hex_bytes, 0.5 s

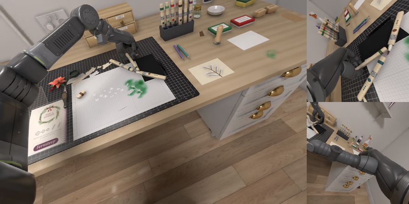R 314 252 164, -5 90 44, -9 -44 89, 96, tips 122 1 31, 22 110 122, 4 153 102, -18 146 97, -39 125 83. L -160 366 553, -6 99 11, -90 0 -44, 14, tips 15 -31 125, 24 -58 126, 6 -61 126, -10 -40 66, -21 -39 60. Camera 387, -11 79 61, 99 14 0

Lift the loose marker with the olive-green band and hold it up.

800800800800800800000800800800800800800800800800800800800800800800800800800800800800FFF7FE7D97F37F98327F680085C7FB800800800800800800
